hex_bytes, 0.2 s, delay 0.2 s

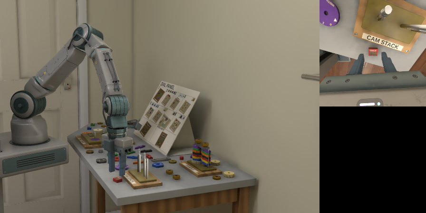R -140 472 1388, 0 100 0, 72 0 -69, 43. Base. Camera 513, 0 18 98, 100 -1 0

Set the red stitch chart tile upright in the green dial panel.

80A80B8467EE7EC8D29C4800800800
